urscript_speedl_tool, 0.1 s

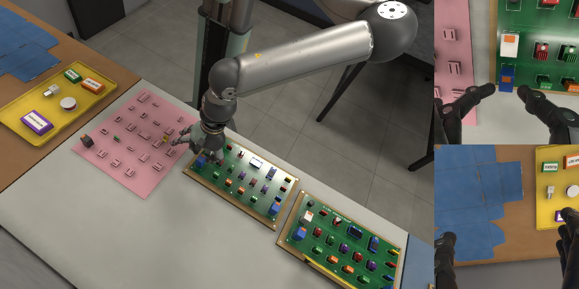R -621 395 742, 0 100 0, 82 0 -57, 126, tips 0 -75 145, 23 74 147, 0 74 147, -23 74 147. L 44 643 373, -7 100 2, 84 7 -53, 27, tips 0 23 144, 23 -91 138, 0 -22 146, -23 -89 139. Base. Camera 728, 11 84 54, 99 -13 0

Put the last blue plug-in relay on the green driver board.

speedl(in_tool([0.000, 0.000, 0.000, 0.00, 0.00, 0.00]), a=5) # right
rq_move(0) # right
set_thumb([0.000, 0.000, 0.000]) # right
set_index([0.000, 0.000, 0.000]) # right
set_middle([0.000, 0.000, 0.000]) # right
set_ring([0.000, 0.000, 0.000]) # right
speedl(in_tool([0.002, -0.001, -0.010, 0.00, 0.00, 0.00]), a=5) # left
rq_move(201) # left
set_thumb([0.000, 0.000, 0.000]) # left
set_index([0.000, -0.026, -0.018]) # left
set_middle([0.000, 0.000, 0.000]) # left
set_ring([0.000, -0.029, -0.023]) # left
set_base([0.000, 0.000, 0.00])
